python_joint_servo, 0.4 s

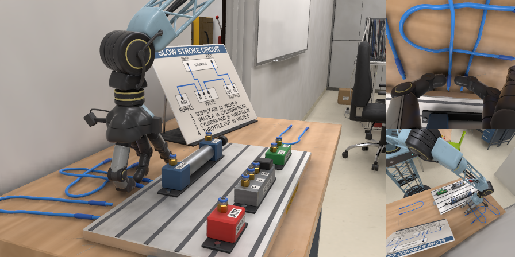R joints -7 75 34 64 135 -55 -33, 836 323 3, 0 -5 -100, -18 -98 5, 15, tips 0 -21 158, 30 125 157, 0 18 160, -30 125 157. Torso joints 648. Base. Camera 604 1073 319, 13 -96 -24, -99 -14 0
arm.servo_j([-0.116, 1.301, 0.591, 1.120, 2.356, -0.957, -0.570])
arm.gripper.move(0.015)
arm.move_thumb(0.000, -0.021, 0.158)
arm.move_index(0.030, 0.125, 0.157)
arm.move_middle(0.000, 0.018, 0.160)
arm.move_ring(-0.030, 0.125, 0.157)
torso.move(0.648)
base.move(0.000, 0.000, 0.000)

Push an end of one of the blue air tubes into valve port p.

arm.servo_j([-0.116, 1.306, 0.591, 1.117, 2.355, -0.954, -0.571])
arm.gripper.move(0.011)
arm.move_thumb(0.000, -0.017, 0.159)
arm.move_middle(0.000, 0.015, 0.160)
